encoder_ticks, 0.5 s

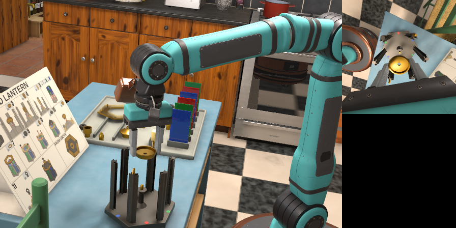R joints -13 -2 103 0 80 90, 616 127 197, 0 0 -100, 98 22 0, 55. Camera 789 1118 731, -21 -89 -39, -98 19 8
1901,2020,3216,2047,2956,3076,55

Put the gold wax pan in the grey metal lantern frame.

1897,2035,3292,2050,2863,3079,45
